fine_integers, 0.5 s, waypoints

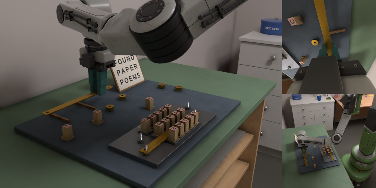R 845 11 65, 2 -1 -100, 99 -14 2, 19. Base. Camera 335 718 385, 43 -83 -36, -89 -46 0
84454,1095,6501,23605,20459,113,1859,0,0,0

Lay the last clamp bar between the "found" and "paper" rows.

64664,-1303,8229,23657,20486,44,0,-1,5,2
